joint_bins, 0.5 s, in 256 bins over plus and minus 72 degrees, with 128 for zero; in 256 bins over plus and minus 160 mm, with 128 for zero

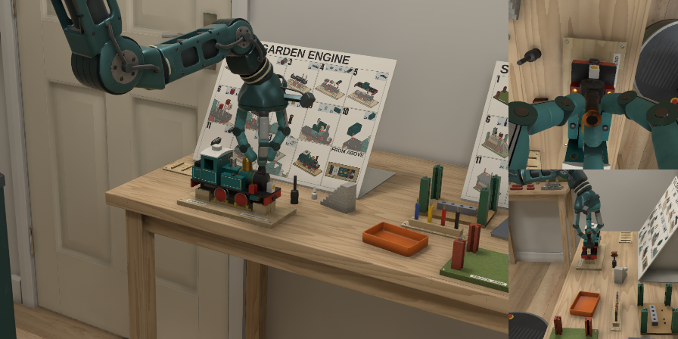R joints 1 13 86 -9 -60 -166, 523 -27 923, 0 -1 -100, -97 23 0, 19, tips 0 -18 153, 15 9 152, -16 9 153. Torso joints 837. Base. Camera -600 -1058 1433, 69 64 -33, 69 -73 2

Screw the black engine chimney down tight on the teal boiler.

128 128 128 128 128 128 0 128 130 127 123 125 128 135 125 128 128 128 128 128
